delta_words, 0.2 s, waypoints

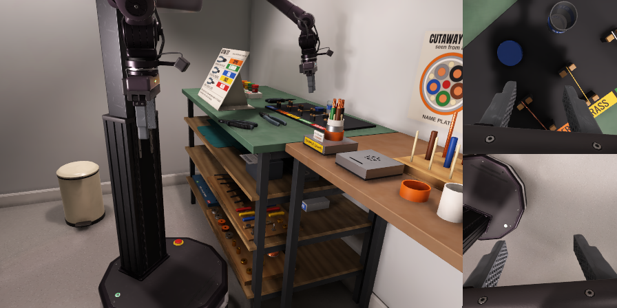R -188 204 707, 0 100 0, 3 0 -100, 75. L 365 222 1441, 17 98 -6, -36 0 -93, 53. Base. Camera 1187, 1 35 94, 100 -2 0

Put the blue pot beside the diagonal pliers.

R right 0 L right 10 near 18 ccw 8 tipright 2 B500500500
